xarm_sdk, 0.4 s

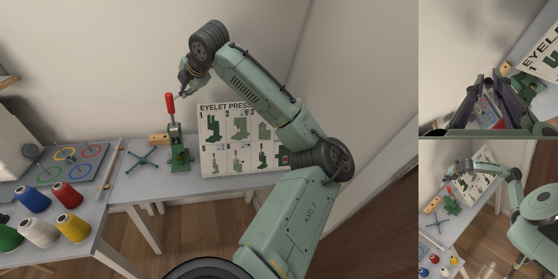R 806 74 322, 61 33 -72, -52 -52 -68, 17. Base. Camera 240 -1 583, 75 -1 -66, -1 -100 0
arm.set_servo_cartesian([806.3, 73.7, 322.1, -136.9, -8.3, -52.6])
arm.set_gripper_position(119)
base.move(0.0, 0.0, 0.0)

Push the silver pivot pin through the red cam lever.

arm.set_servo_cartesian([768.9, 17.7, 285.1, -128.3, 5.8, -53.9])
arm.set_gripper_position(78)
base.move(-0.1, 0.2, 0.0)
